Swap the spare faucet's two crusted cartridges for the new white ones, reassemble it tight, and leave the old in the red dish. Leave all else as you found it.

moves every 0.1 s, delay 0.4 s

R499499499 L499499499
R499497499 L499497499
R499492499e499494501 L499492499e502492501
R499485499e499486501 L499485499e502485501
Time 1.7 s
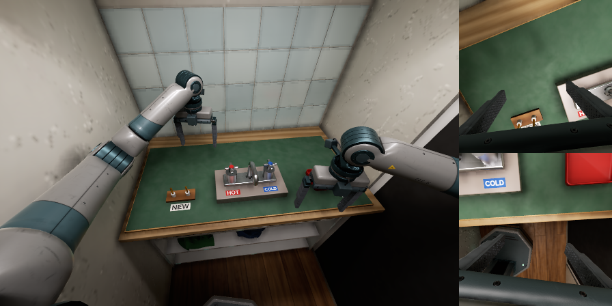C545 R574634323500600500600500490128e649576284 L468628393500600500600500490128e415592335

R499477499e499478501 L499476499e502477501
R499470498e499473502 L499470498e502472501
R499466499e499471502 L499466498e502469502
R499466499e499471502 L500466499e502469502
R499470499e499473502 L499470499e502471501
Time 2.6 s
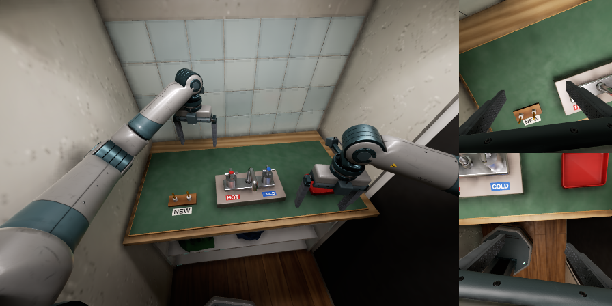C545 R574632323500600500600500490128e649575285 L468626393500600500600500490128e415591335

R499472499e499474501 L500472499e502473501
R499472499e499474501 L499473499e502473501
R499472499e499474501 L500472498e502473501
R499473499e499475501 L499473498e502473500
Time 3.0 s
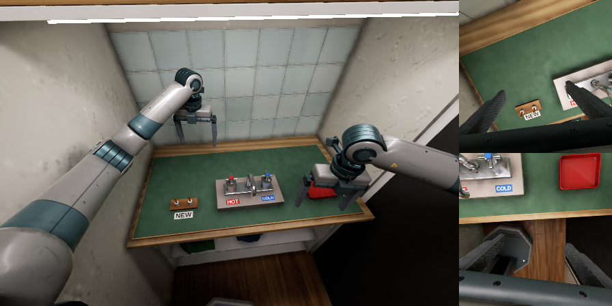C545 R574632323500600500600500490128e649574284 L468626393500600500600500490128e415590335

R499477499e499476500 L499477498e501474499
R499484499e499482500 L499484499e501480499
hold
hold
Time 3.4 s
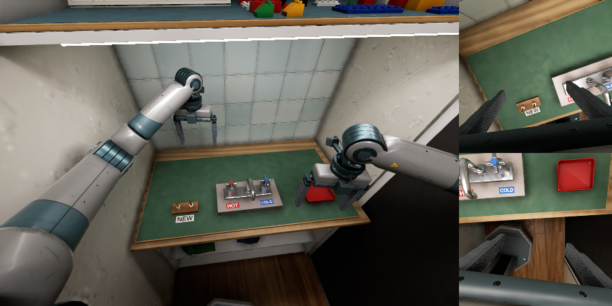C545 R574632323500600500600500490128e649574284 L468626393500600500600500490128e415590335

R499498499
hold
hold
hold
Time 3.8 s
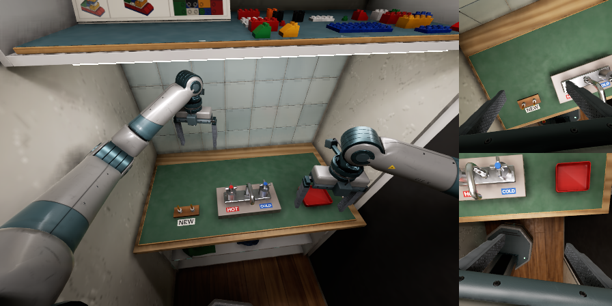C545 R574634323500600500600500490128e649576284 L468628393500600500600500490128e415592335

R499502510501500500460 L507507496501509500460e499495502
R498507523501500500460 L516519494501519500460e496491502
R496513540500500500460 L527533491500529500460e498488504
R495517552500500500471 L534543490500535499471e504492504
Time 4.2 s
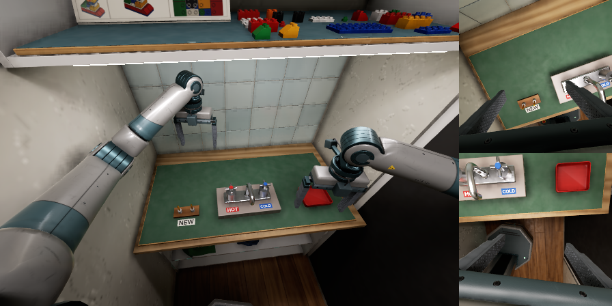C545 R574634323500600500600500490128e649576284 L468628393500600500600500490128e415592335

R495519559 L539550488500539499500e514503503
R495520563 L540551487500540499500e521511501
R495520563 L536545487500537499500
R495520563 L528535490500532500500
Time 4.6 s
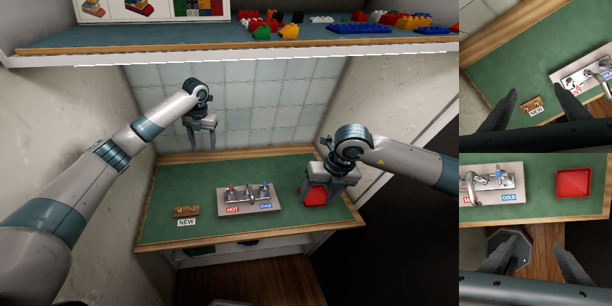C545 R573638334500600500600500490060e645578289 L475637392499600500593501464060e414590336

R495520563 L517521493500521500500
R495520564
R494520564 L502502498500504499500
R495520563
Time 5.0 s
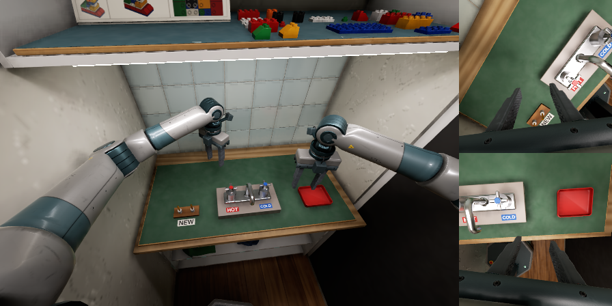C545 R572646357500600499600500490060e636581298 L488654388500600500568500427060e420593336

R495517554
R497513542
R498507526502501499500
hold
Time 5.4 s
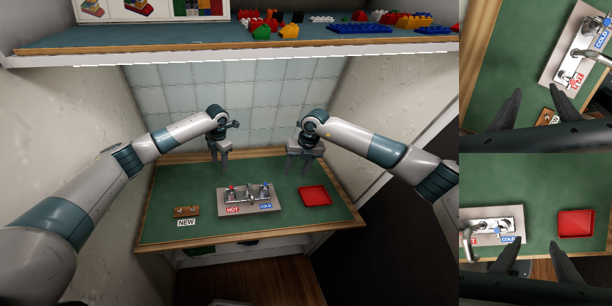C545 R570652375499600499600500490060e624583309 L489655387500600500563500422060e421594335

hold
R500499500501500500500
hold
hold
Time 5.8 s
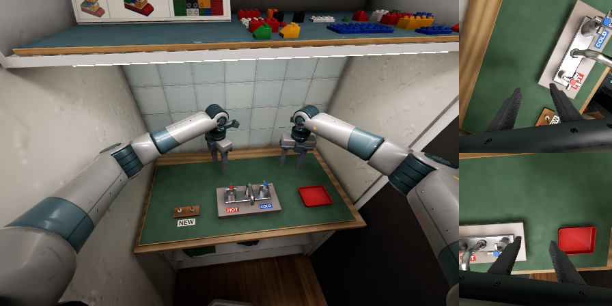C545 R570656386500600500599500490060e616583314 L489655387500600500563500422060e421594335

R499499499
hold
hold
R498497498 L499498497
hold
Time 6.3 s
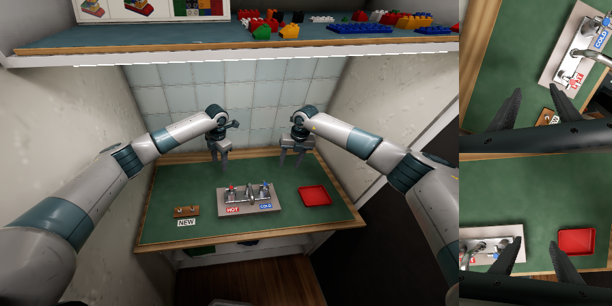C545 R570656386500600500599500490060e616583314 L489655387500600500563500423060e421594335

hold
hold
hold
B499497502
R500499498 B494488509
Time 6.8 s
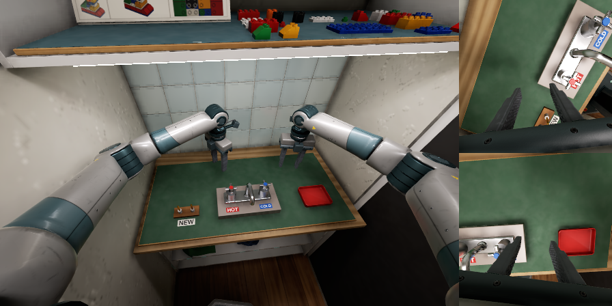C545 R569655386500600500599500490060e616583314 L489655387500600500563500423060e421594335

B488475518
B483462527
B479453533
B477447537
B477446538
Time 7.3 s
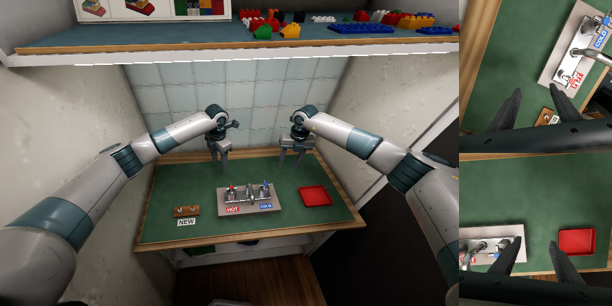C545 R570655385500600500599500490060e618583312 L490656386501600499563499423060e423594332

B478449537
L498501502500500500500 B480455532
L497500501 B484464526
B489476518
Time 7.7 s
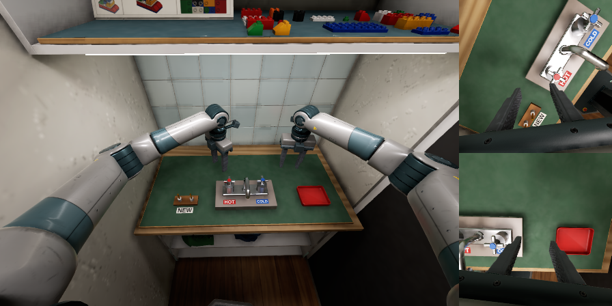C545 R570655386500600501599500490060e617583315 L489655387500600500563500422060e422594333

B495489508
hold
hold
hold
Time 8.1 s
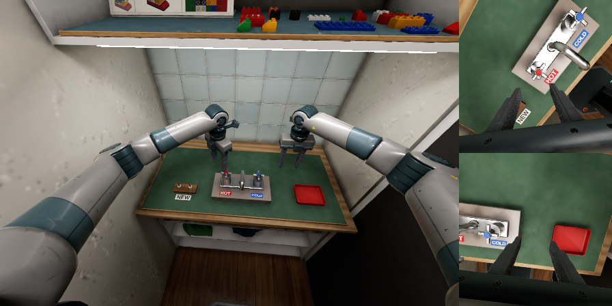C544 R569655387500600500599500490060e614583315 L488655387500600500563500422060e419594336

hold
hold
hold
hold
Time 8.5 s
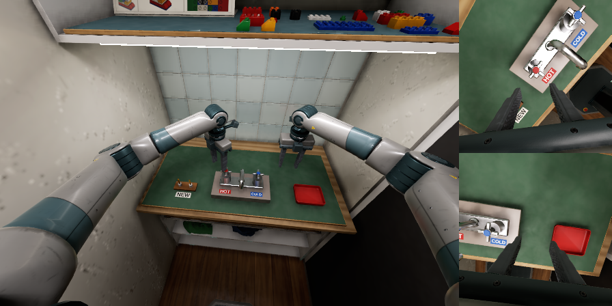C545 R569655386500600500599500490060e616583313 L489656387500600500563499423060e422594335

hold
hold
hold
hold
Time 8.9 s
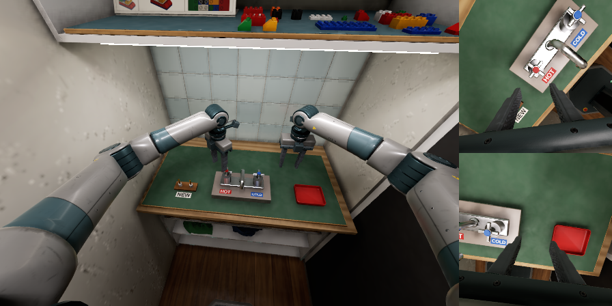C545 R569655386500600500599500490060e616583314 L489655387500600500563500422060e420594336

hold
R485502487495505508500
R468505476488511518500
R449505464480518531500
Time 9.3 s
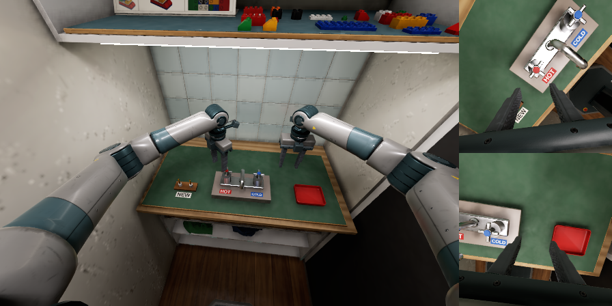C545 R569655386500600500599500490060e616583314 L489655387500600500563500422060e421594335

R435498460474524541500
R430484465470528547500
R430469474468530549500
R436454489468532550500
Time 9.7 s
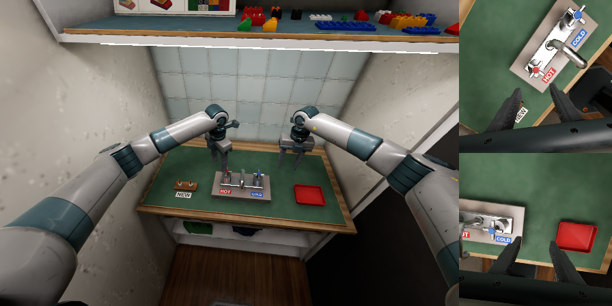C545 R561657380484598491597514479060e616587313 L489655387500600500563500422060e421594335

R444443503468533550500
R456435518468534550500
R467430530467534549500
R480430542465534548500
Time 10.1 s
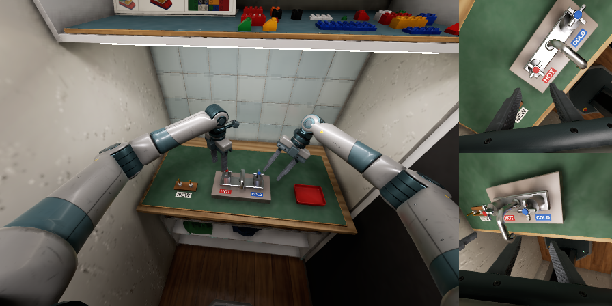C545 R541652371438575476573543446060e614600307 L489655387500600500563500422060e421594335

R490433551463534547500
R499440557459533545500
R505449560456531543500
R508459561453528541500
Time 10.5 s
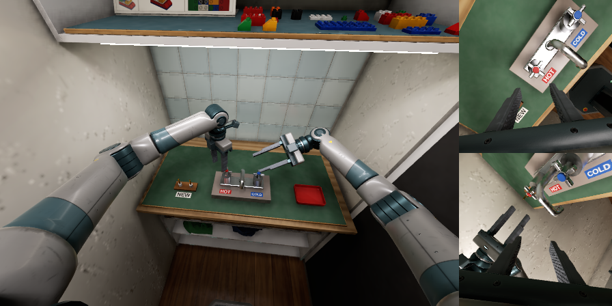C545 R527632377403523489520543412060e611614300 L489655387500600500563500422060e421594335

R509470559450525540500
R507480554448521539500
R504490549446518538500
R500499541445515537500
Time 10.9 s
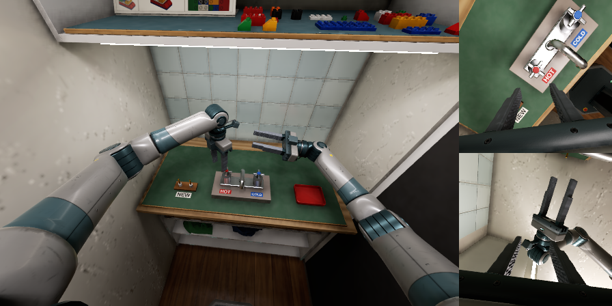C545 R526613396406478526474497403060e604625293 L489655387500600500563500422060e421594335

R497506534444513536500
R496513525443511535500
R496520517443511534500
R498530508442512533500e525460524
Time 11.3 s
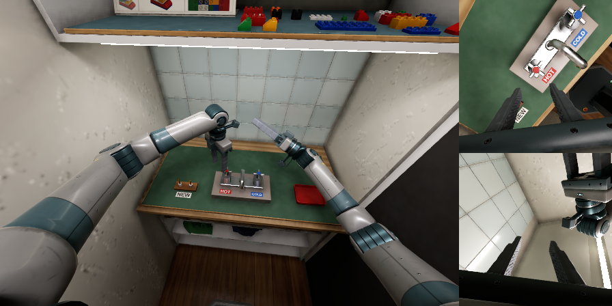C545 R528607414429469563470433432060e601630289 L489655387500600500563500422060e421594335

R501539500441514531500
R504547491441517528500
R507553483440519525500
R513558474440523520500
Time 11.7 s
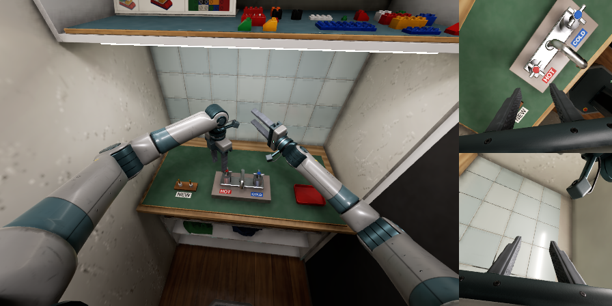C545 R527611423447491584500401490060e609621295 L489655387500600500563500422060e421594335

R518560466440526516500
R520561455440528510500
R522559445439529504500
R521553433439529496500
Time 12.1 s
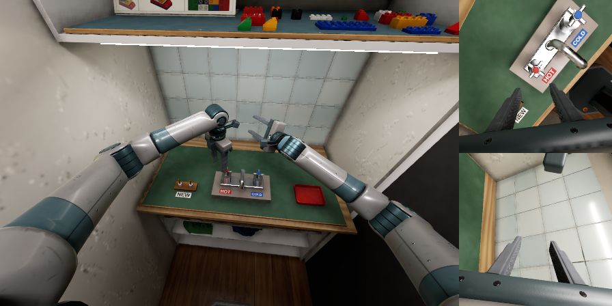C545 R529626421460533585536420548060e612612301 L489655387500600500563500422060e421594335

R519543424440526489500
R513528426447520486500
R508513436458514486500
R504503458473508490500
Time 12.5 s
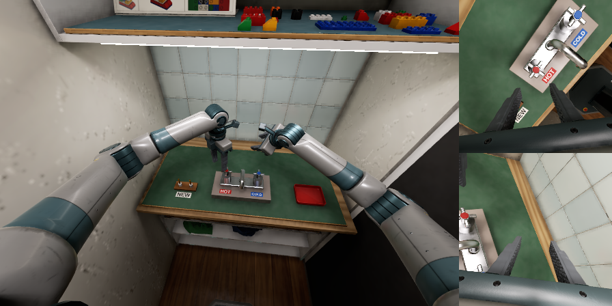C545 R537648405479584550566474571060e606607308 L489655387500600500563500422060e421594335

R502499477
hold
R501500497498500499500
hold
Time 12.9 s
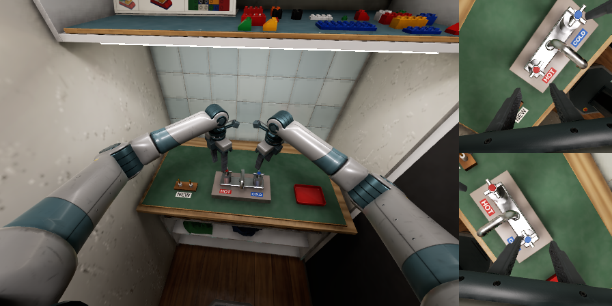C545 R541656384498600505577499564060e596602315 L489655387500600500563500422060e421594335

R500499499
R496509504e493497504 L505504501
R490527512e481502505 L513513506
R488534515 L521523509
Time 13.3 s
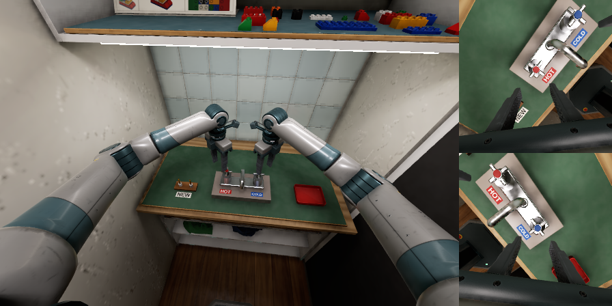C545 R541656382500600500578500563060e594602317 L489655387500600500563500422060e421594335

R491526512 L523529511
L519525508
L511515504501501501500
R500500498
